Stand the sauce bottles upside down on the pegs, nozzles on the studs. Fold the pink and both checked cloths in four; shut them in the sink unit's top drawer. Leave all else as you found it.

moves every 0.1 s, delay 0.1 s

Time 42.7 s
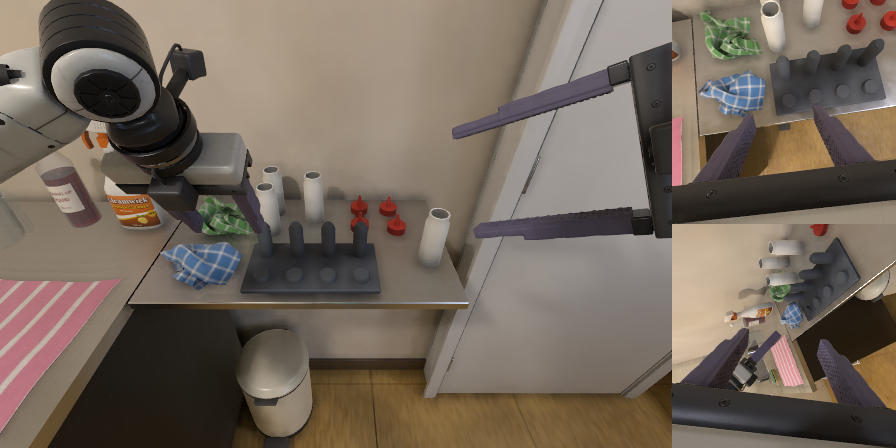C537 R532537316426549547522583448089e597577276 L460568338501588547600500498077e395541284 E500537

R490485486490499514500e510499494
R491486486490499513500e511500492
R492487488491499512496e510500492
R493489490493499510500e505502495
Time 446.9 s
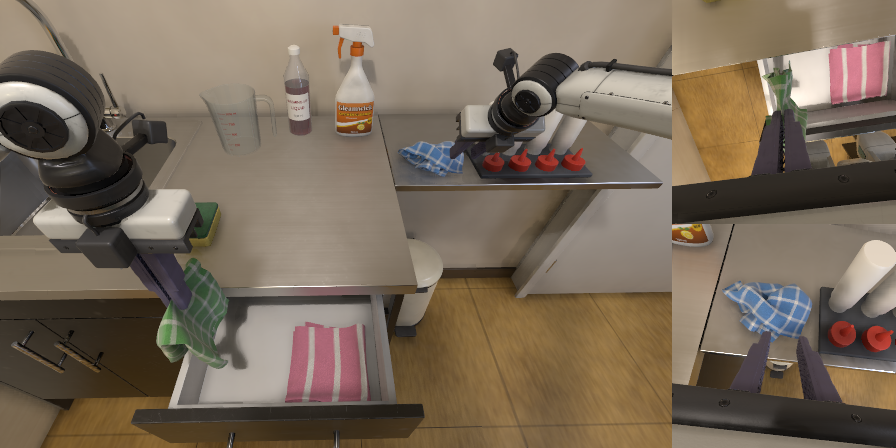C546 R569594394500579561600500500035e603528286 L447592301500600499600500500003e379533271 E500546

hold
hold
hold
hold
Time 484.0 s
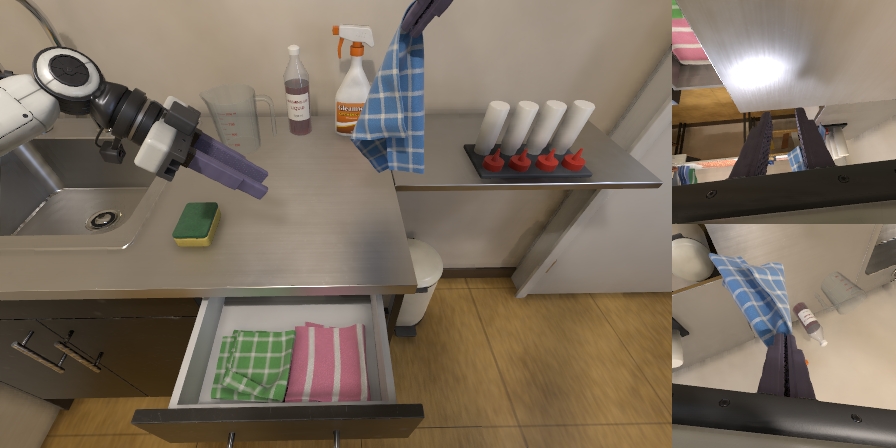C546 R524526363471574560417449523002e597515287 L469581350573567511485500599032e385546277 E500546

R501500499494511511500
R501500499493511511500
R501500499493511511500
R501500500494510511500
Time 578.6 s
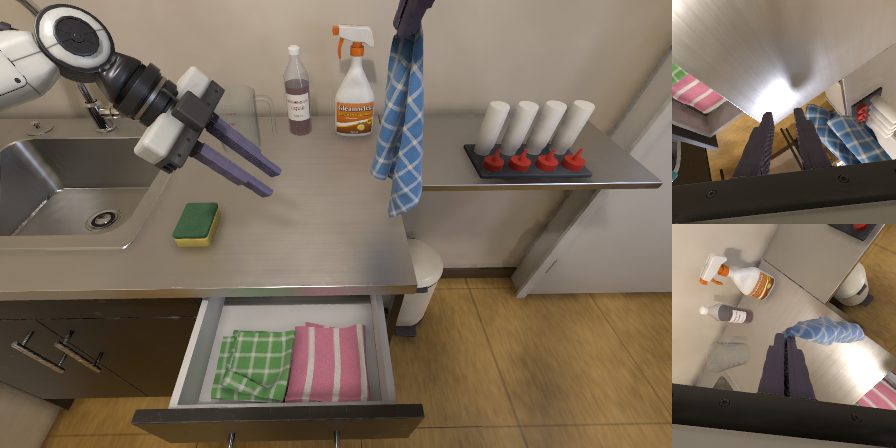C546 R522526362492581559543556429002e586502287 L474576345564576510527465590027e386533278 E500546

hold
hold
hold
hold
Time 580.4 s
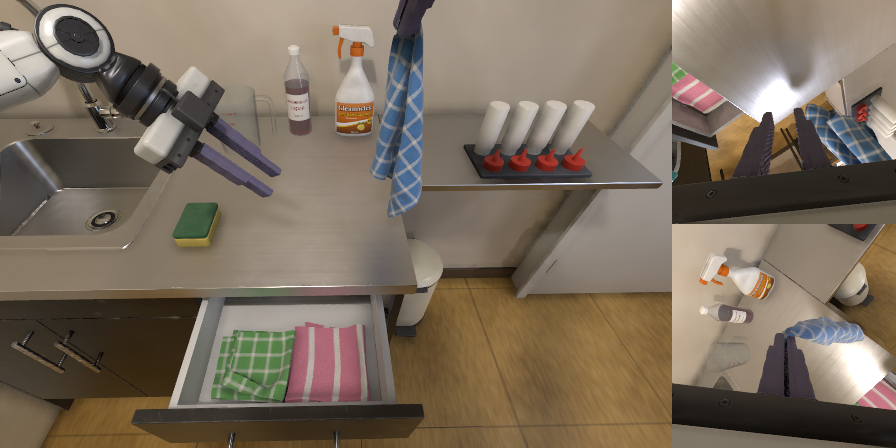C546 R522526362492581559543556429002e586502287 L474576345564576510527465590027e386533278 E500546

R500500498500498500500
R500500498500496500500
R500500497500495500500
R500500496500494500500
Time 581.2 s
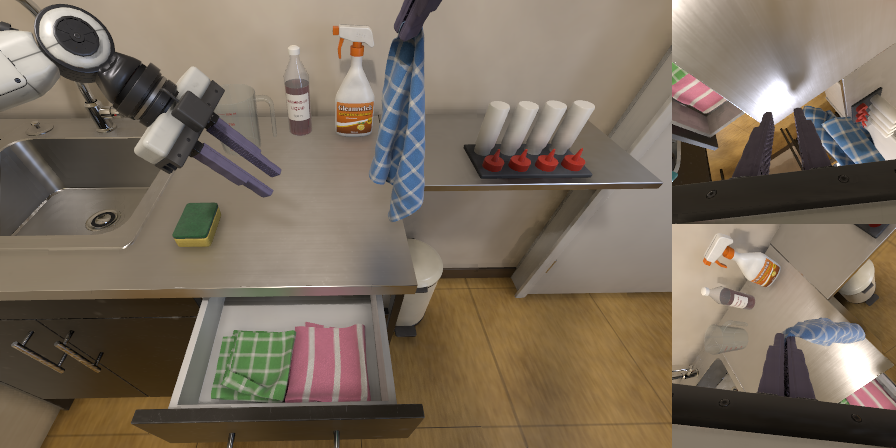C546 R521526359482581557555556438002e592504285 L474576345564576510527465590027e386533278 E500546

R500501492499488500500
R500500492500488500500
R500500491500488500500
R500501491500488500500
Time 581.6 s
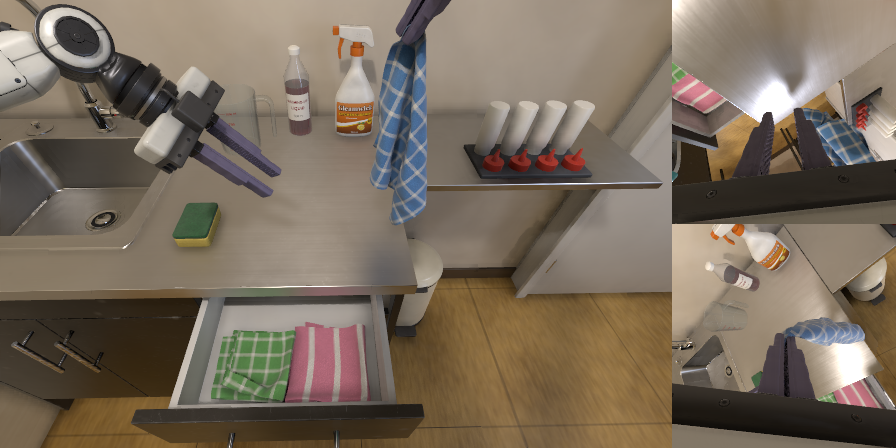C546 R521526355472581552565556448002e596507284 L474576345564576510527465590027e386533278 E500546

R500501491500487500500
R499500491500487500500
R500501491499488500500
R500501491499488500500
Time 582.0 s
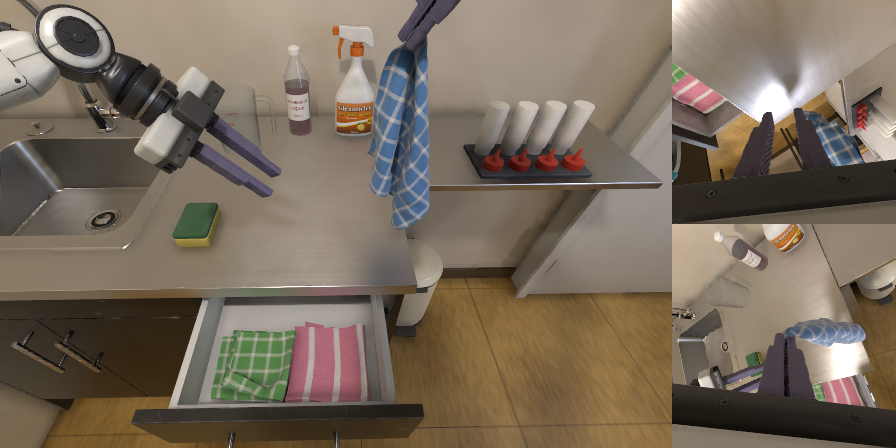C546 R521527351463581546574556461002e600510283 L474576345564576510527465590027e386533278 E500546

R500500491500487500500
R500500491500487500500
R501501491500488500500
R500501491500488500500e506504497
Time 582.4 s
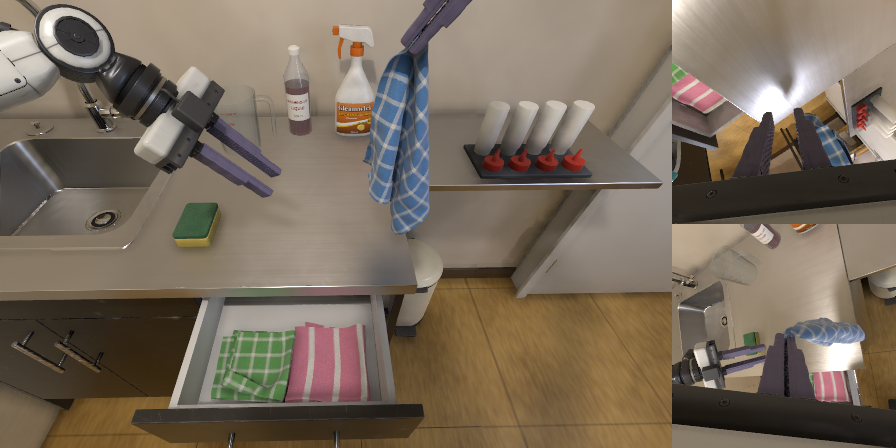C546 R521527347455581538580556476002e602513283 L474576345564576510527465590027e386533278 E500546

R500501490500487500500
R500500490500487500500
R500501491500488500500
R500501492500488500500
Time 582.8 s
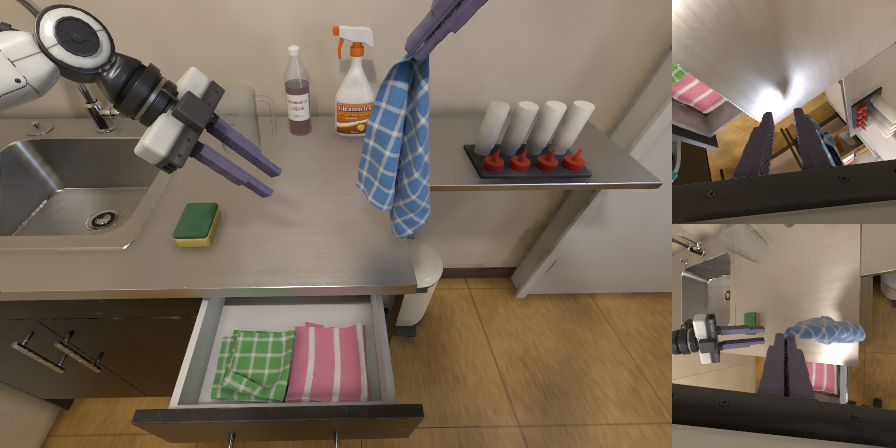C546 R521527343448581529583556492002e604515283 L474576345564576510527465590027e386533278 E500546

R499501491500487500500
R499501491500487500500
R499500491500488500500
R499501490499488500500
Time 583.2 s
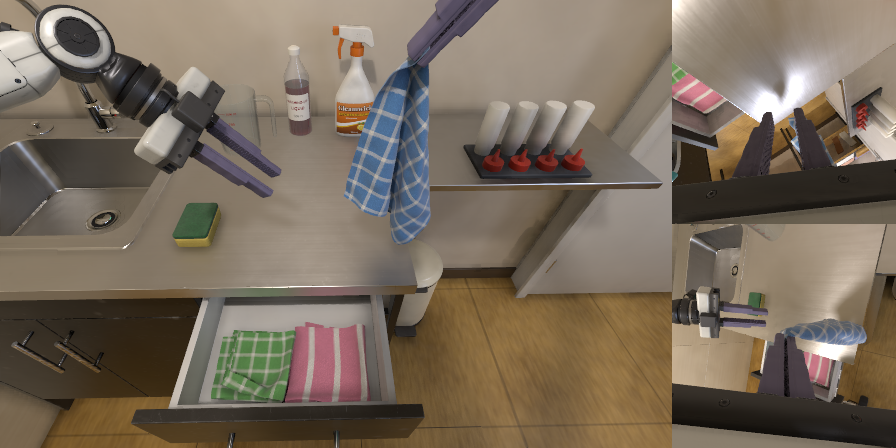C546 R521528339444581518583556508002e603517284 L474576345564576510527465590027e386533278 E500546

R500501491500488500500
R500501492500487500500
R500501491500487500500e497499502
R500501491500488500500
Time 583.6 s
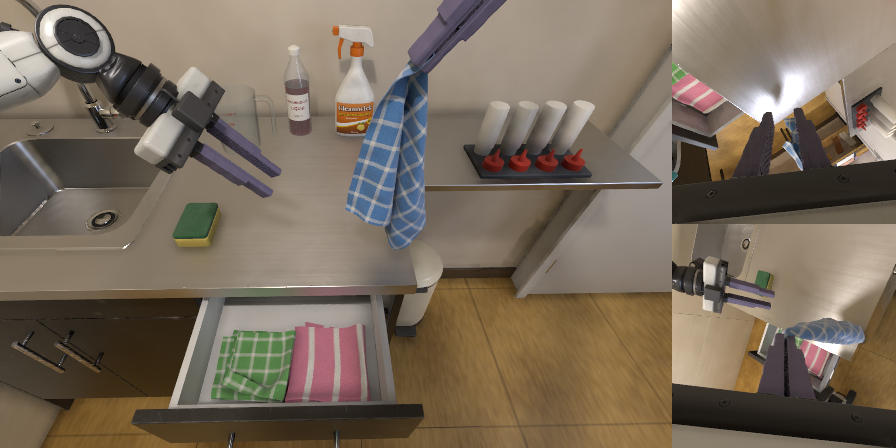C546 R521528335441581507579556524002e602518285 L474576345564576510527465590027e386533278 E500546

R500500491500488500500
R500501491500487500500
R500502491500487500500
R500501491500488500500
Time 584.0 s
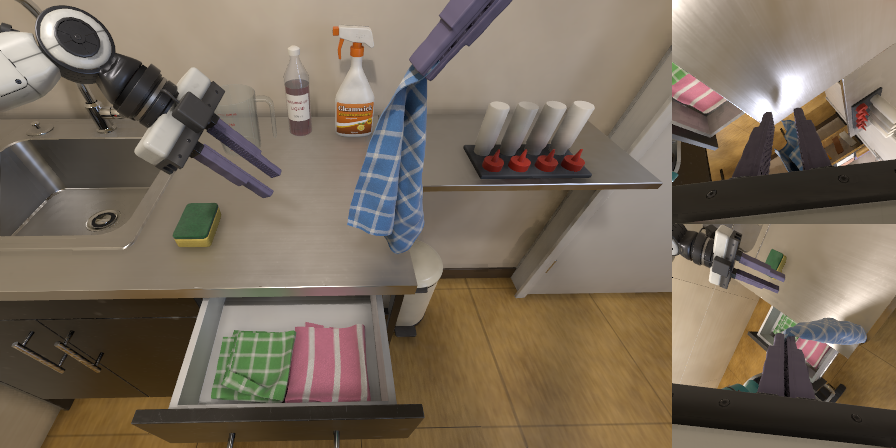C546 R521529331441581496573556539002e599519287 L474576345564576510527465590027e386533278 E500546

R500500491500489500500
R501500492500489500500
R501501493500490500500
R500501494500491500500
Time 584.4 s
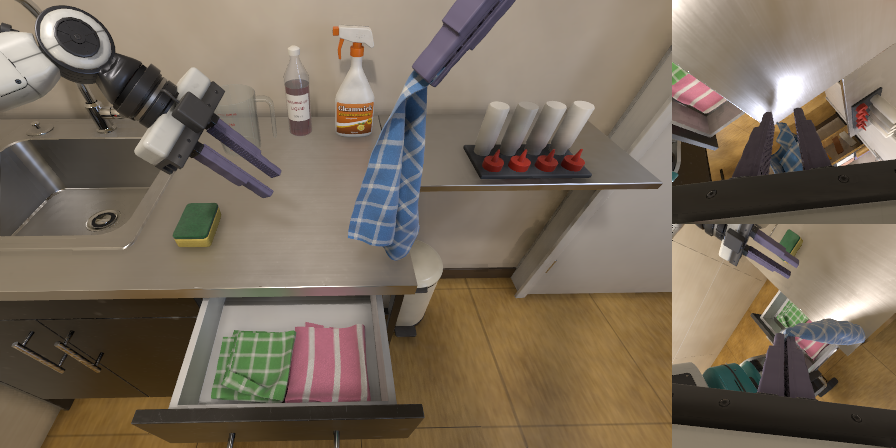C546 R521529327442581486566556550002e597519288 L474576345564576510527465590027e386533278 E500546

R500500495500492500500
R500500495500494500500
R500501496500495500500
R501501497500496500500
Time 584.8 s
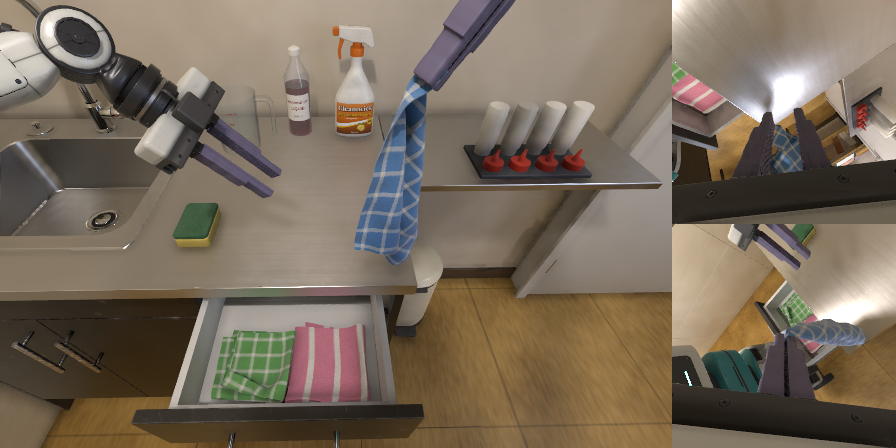C546 R521529325444581480561556557002e595519289 L474576345564576510527465590027e386533278 E500546

R500500498500497500500
hold
hold
hold
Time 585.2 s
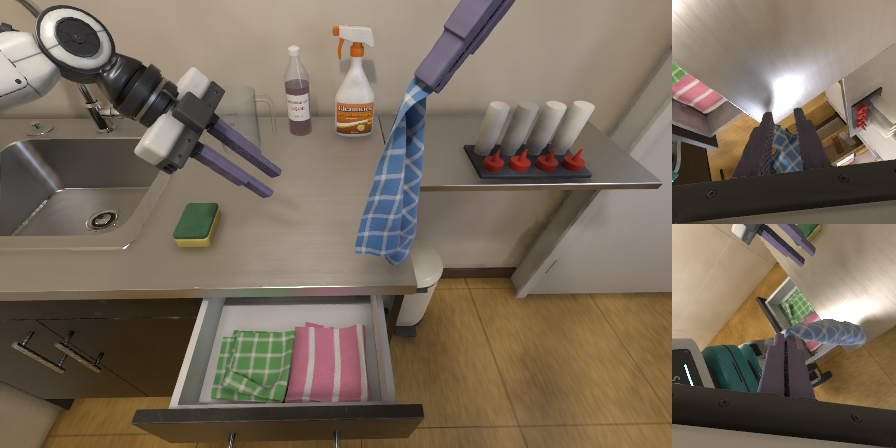C546 R521529324445581479559556558002e594519290 L474576345564576510527465590027e386533278 E500546

hold
hold
hold
hold
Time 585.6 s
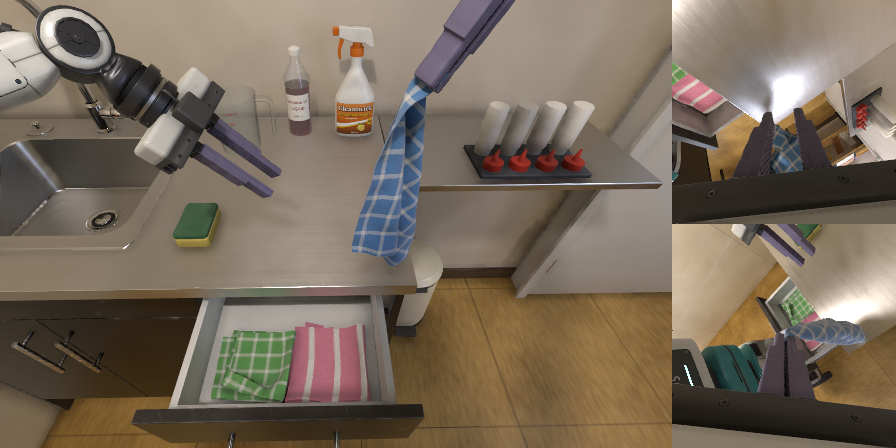C546 R521529324445581479559556558002e594519290 L474576345564576510527465590027e386533278 E500546

hold
hold
hold
hold
hold
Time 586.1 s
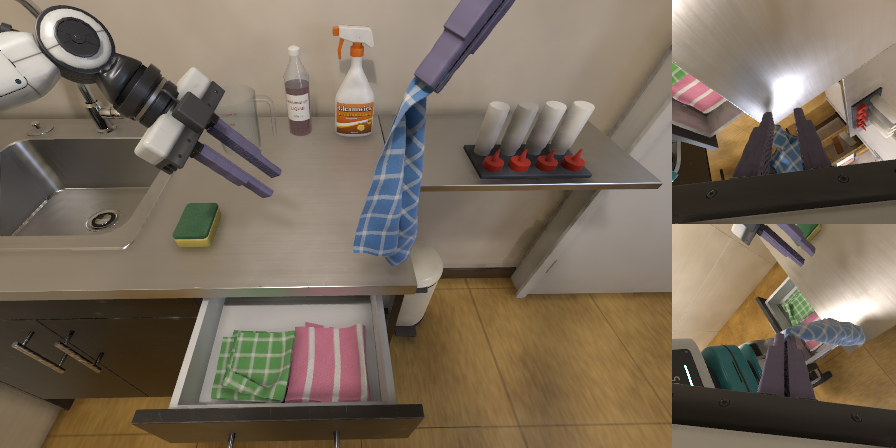C546 R521529325445581479559556558002e594519290 L474576345564576510527465590027e386533278 E500546

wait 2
L501500498499499499500
L501500496499499498500
L502499494498499496500
L503499491496499494500
L504499488494499492500
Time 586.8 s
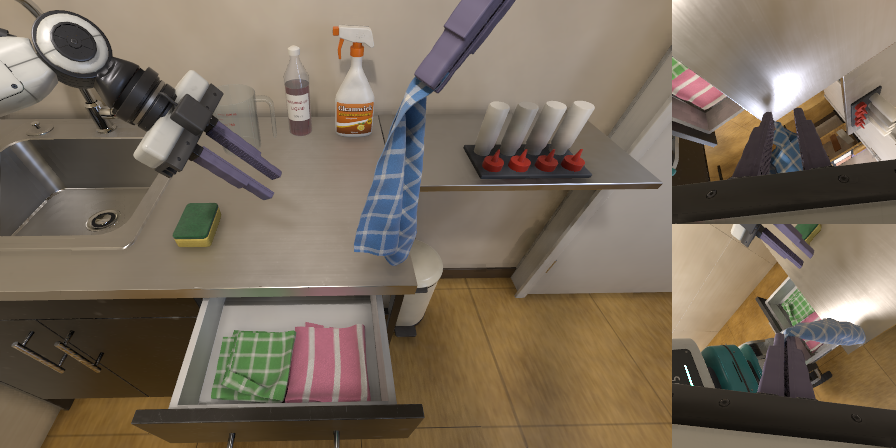C546 R521529325445581479559556558002e594519290 L475576343567573509524467591027e384534277 E500546

L506499486494499491503
L506498485494499490500
L506498484493499490500
L505499484492499490500e492508490
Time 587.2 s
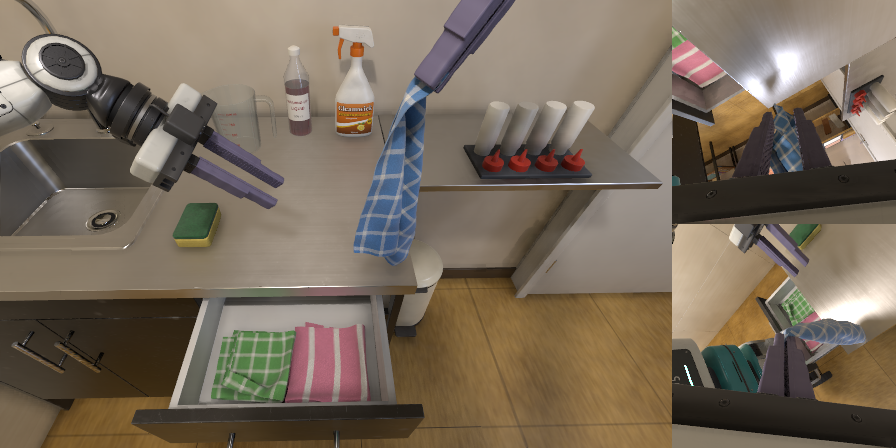C546 R521529325445581479559556558002e594519290 L478575335578563503517473595030e381539273 E500546

L506498484493499490500e493507491
L506498484493499489500e492510489
L506498485493498489500e493509490
L505498485493498490500e494511490
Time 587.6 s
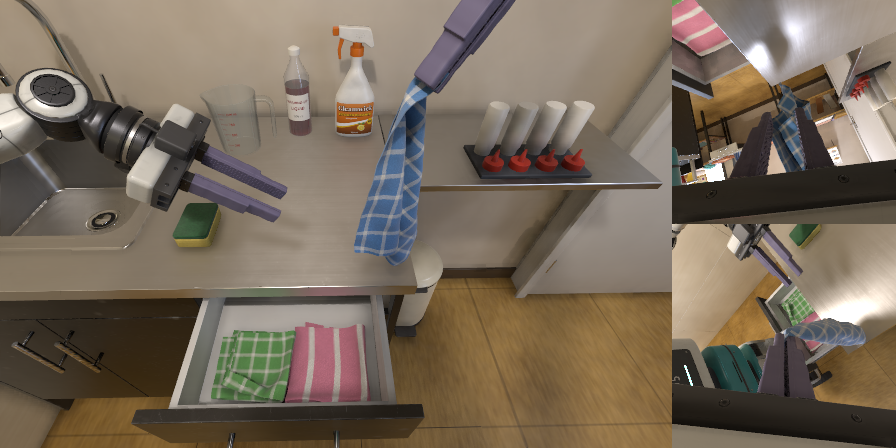C546 R521529325445581479559556558002e594519290 L480574329586551499512481597030e377542268 E500546

L506499486493499491500e495511491
L508500487494499491500e497508494
L509501489495499491500e498509495
L510503491495500493500e500511497
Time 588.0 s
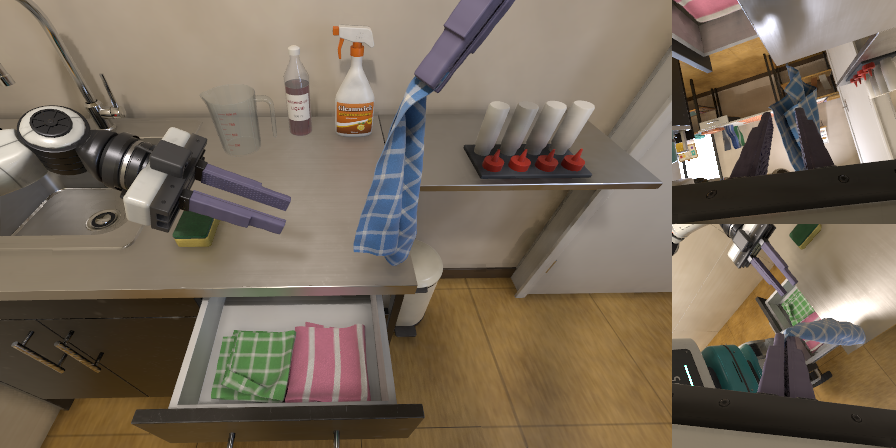C546 R521529325445581479559556558002e594519290 L483574323592538497508489599030e375546265 E500546

L511504493496499494500e502513499
L513505495496499494500e503516499
L513506495496499495500e505516501
L513505495497500495500e505515501
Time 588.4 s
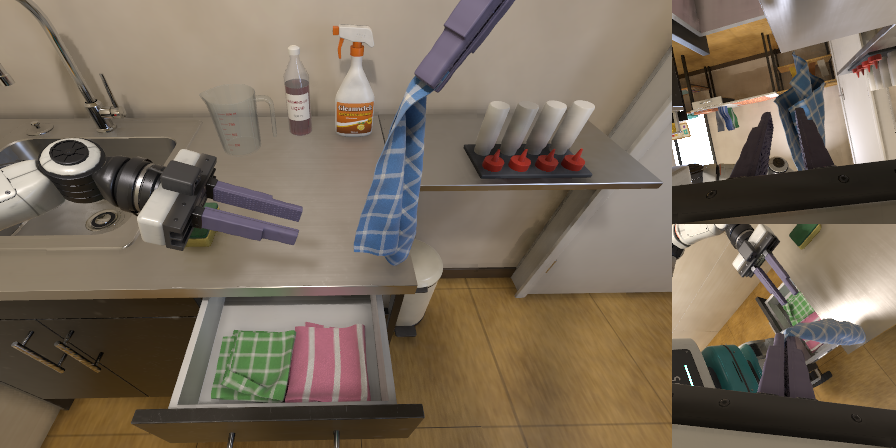C546 R521529325445581479559556558002e594519290 L488576320596529496506495600030e377553265 E500546

L512505496497500495500e505517500
Re501497499 L510505497497499496500e505516499
L508503497498499497500e504513498
L506502497499500498500e503509499
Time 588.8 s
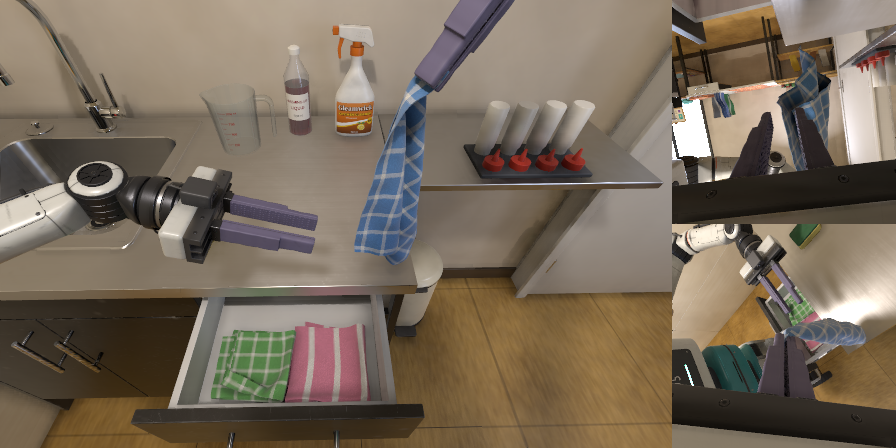C546 R521529324445581479559556558002e595518289 L493578319597523496505499600030e379559264 E500546

L504501499499500498500e502507499
Le501504499
L500500500
hold
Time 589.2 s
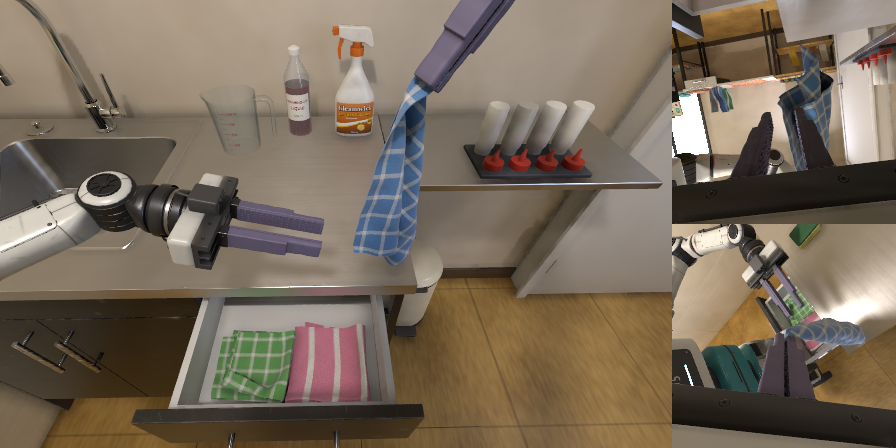C546 R521529324445581479559556558002e595519289 L494579318598520495505500600030e380561264 E500546

hold
L502501500
L504501499
L508500498
L511500497500500500496
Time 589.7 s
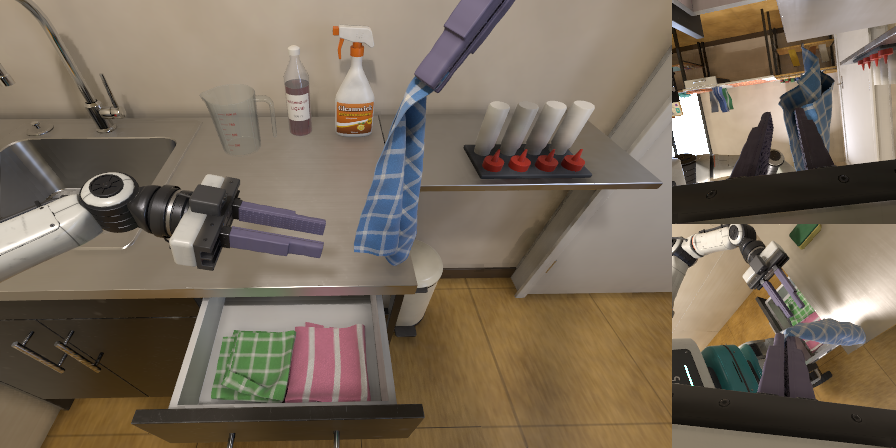C546 R521529324445581479559556558002e595519289 L496579318598521495505500600030e380562265 E500546

L512501497
L512501497500500500495
L512501497
L512501498
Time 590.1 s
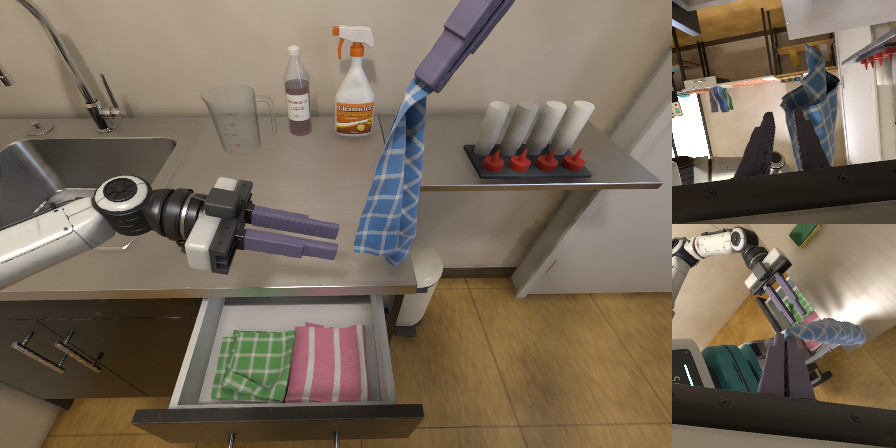C546 R521529325445581479559556558002e595519289 L502579316598521495505500600025e382563267 E500546

L512502499
L511503499
L510502499
L510502500
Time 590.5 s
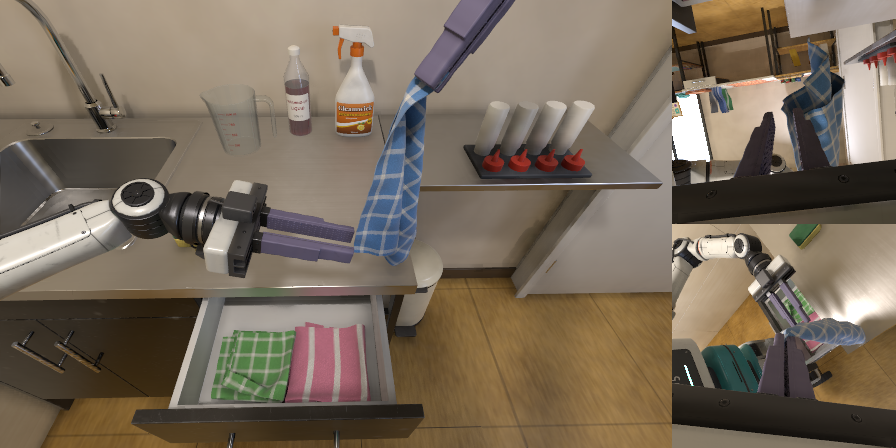C546 R521529324445581479559556558002e595519289 L506580316598521495505500600025e385564269 E500546

L510502500
L510502500500500500496
L508502500
L504501500
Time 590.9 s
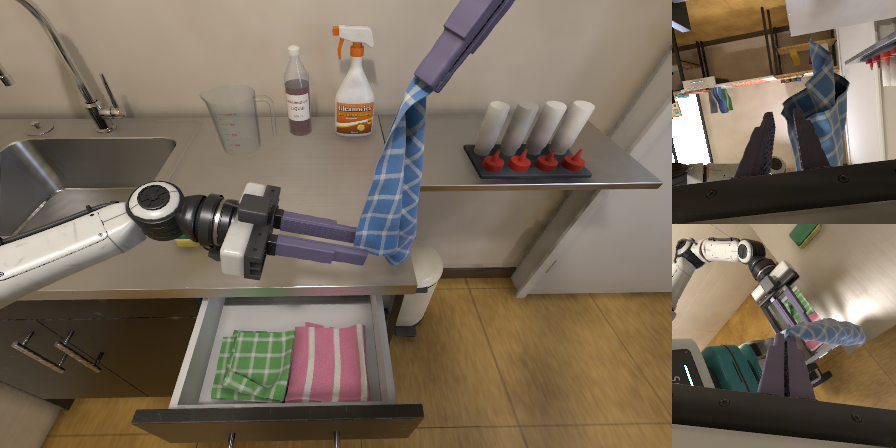C546 R521529324445581479559556558002e595519289 L511581316598520495505500600021e387566271 E500546

L502501499
L501500499
hold
L500500500500500500495
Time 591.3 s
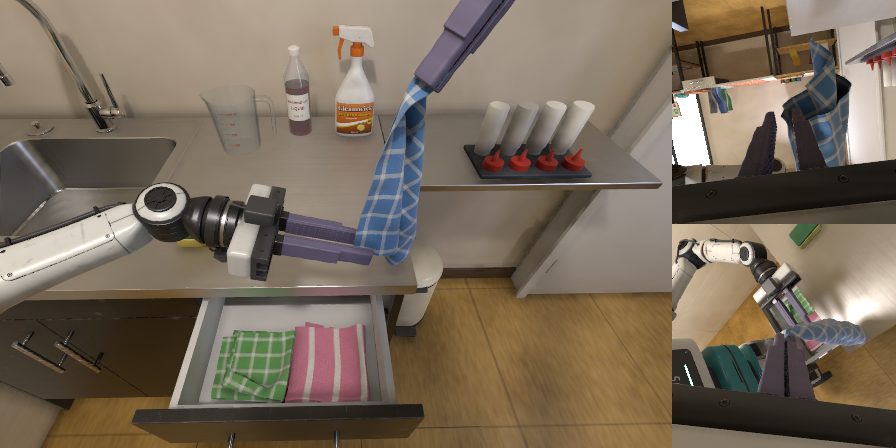C546 R521529324445581479559556558002e595519289 L511581316598520495505500600021e387566271 E500546

hold
hold
hold
hold
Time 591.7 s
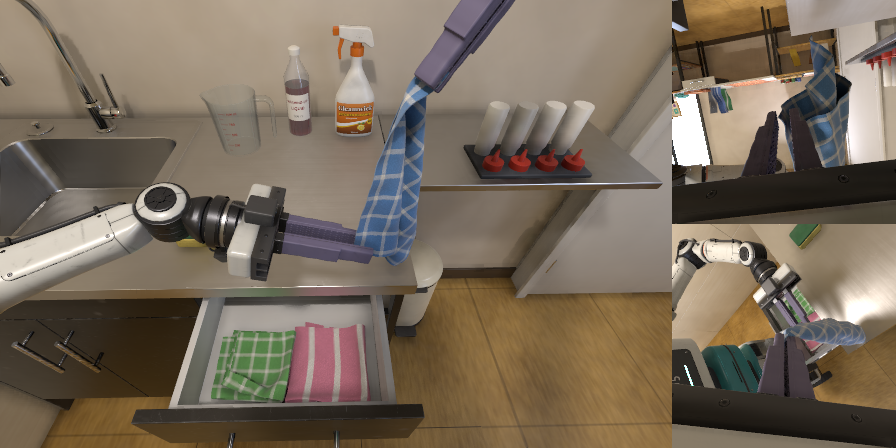C546 R521529324445581479559556558002e595519289 L511581316598520495505500600016e387566271 E500546

hold
L500500500500500500493
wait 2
L500500500500500500497
hold
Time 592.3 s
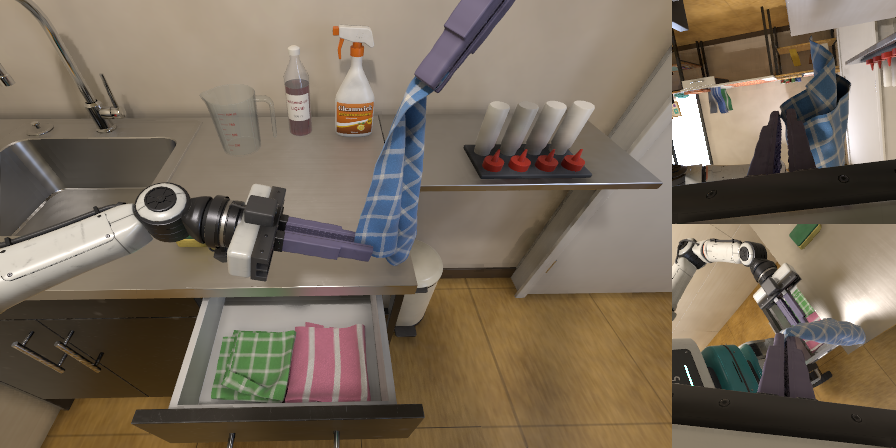C546 R521529325445581479559556558002e595519289 L511581316598520495505500600003e387566271 E500546

L500500500500500500497
hold
hold
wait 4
R500500500499500500500 L499499501500499501500
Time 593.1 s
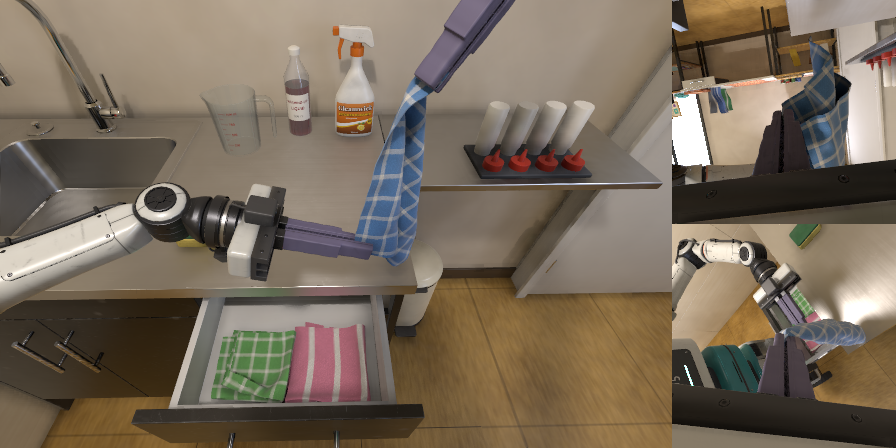C546 R521529325445581479559556558002e595519289 L511581316598520495505500600002e387566271 E500546

R500500501498501500500 L498499502501499502500
R500500503497503500500 L496498504501499503500e496490502
R500501504496505501500 L494496505501499503500e496487503
R500501504495507502500 L492495507502499505500
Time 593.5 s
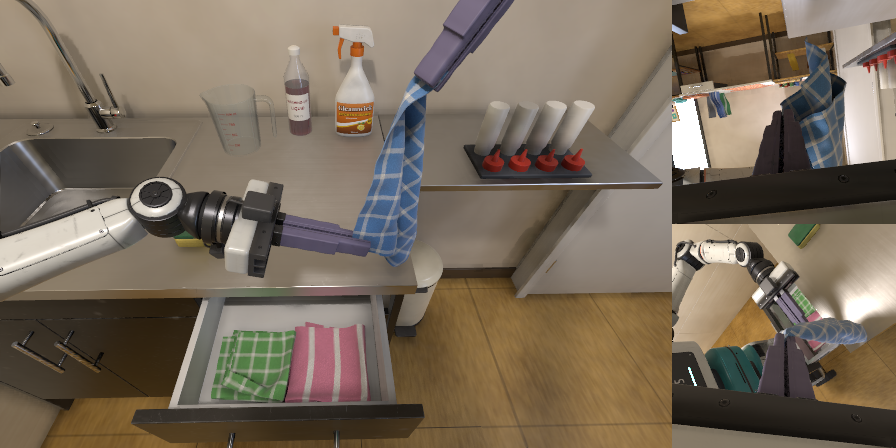C546 R521529326443579478561559553002e594519290 L510580317597524497503499600002e386562272 E500546

R499500505494509502500 L491495508503499506500
R499500507493510502500 L490495509503498507500
R499501507492510502500 L488494510502497508500
R499501507491511502500 L488493510503498508500
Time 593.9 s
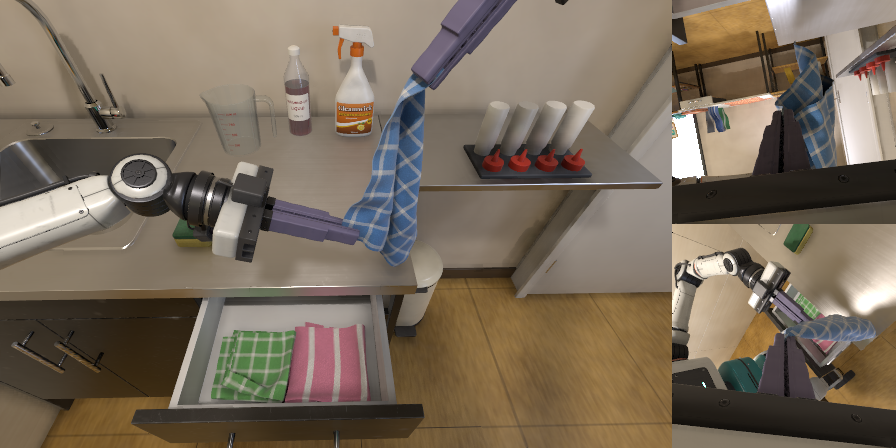C546 R521529328438575478566565537002e595521289 L505578321594534501501495600002e384554273 E500546

R500501508491511502500 L488494510503498508500
R499501508491511502500 L488494511503498508500
R499500508492511502500 L488493511503498508500
R499501508492510502500 L487493511503497508500
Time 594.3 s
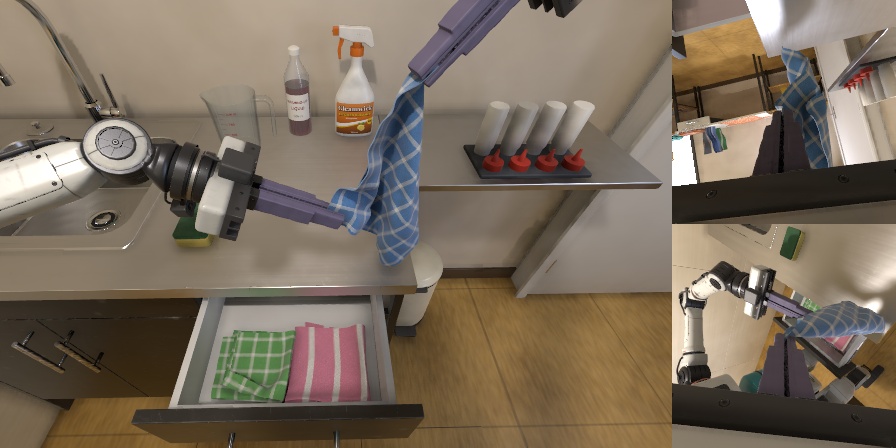C546 R521530332432570479569571516002e596522289 L500575326589545505499490600002e382547274 E500546

R499501508492510502500 L487493511503497508500
R499502509491511502500e504501498 L487493511503498508500
R499502510491511502500 L486492512503498508500
R499502511492511502500 L486491513503497509500
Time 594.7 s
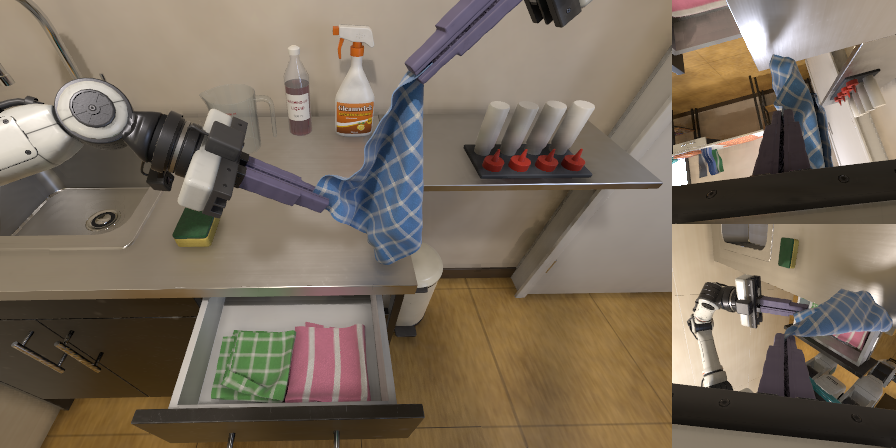C546 R520530336427565481567574495002e597523289 L494571331583555511496486599002e382541274 E500546

R498504512492511502500e502504500 L485491514504497509500e501481502
R498505512492511502500 L485491515504498509500
R498505513492511502500 L484491515503497509500
R498505513492511502500 L485491514503497509500
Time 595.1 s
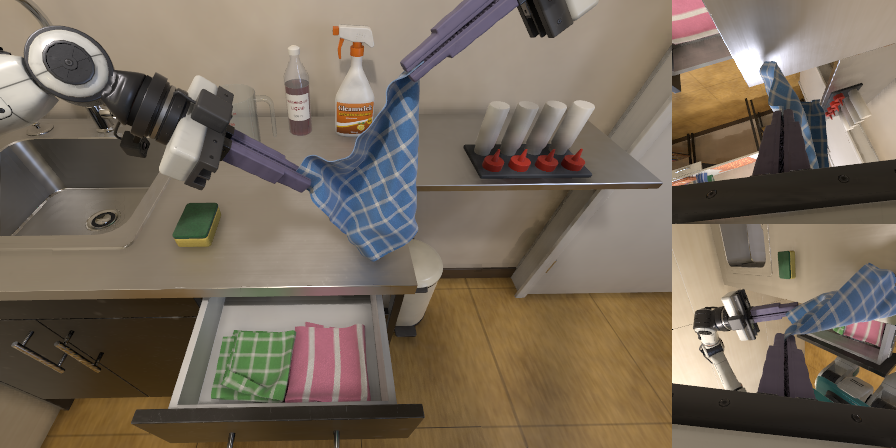C546 R519532341422561486563574475002e598525289 L487567337574565517495480598002e382534275 E500546

R498504513491510502500 L485491515504498509500
R498504513491510502500 L484491515504498509500
R498505513492511502500 L484491515503497509500
R498505514492511502500 L484491515503497509500
